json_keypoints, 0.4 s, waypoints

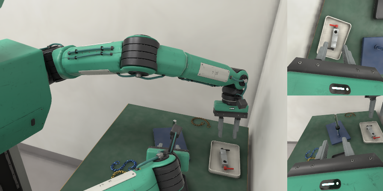R 569 249 180, -41 81 -43, 89 45 -1, 40. L 675 496 121, 14 -24 -96, -89 -45 -2, 40. Base. Camera 848 -285 720, -49 71 -51, 82 57 0
{"right": {"points": [617.3, 152.3, 231.0, 541.7, 235.9, 179.9, 595.4, 262.7, 179.6]}, "left": {"points": [659.2, 524.2, 236.2, 648.5, 482.2, 120.3, 702.5, 509.2, 121.2]}, "base": [0.0, 0.0, 0.000]}

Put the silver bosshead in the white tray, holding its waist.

{"right": {"points": [617.4, 152.5, 230.8, 541.9, 236.0, 179.7, 595.6, 262.8, 179.5]}, "left": {"points": [659.6, 525.2, 240.4, 648.6, 483.2, 124.5, 702.7, 510.1, 125.4]}, "base": [0.2, -0.1, 0.000]}
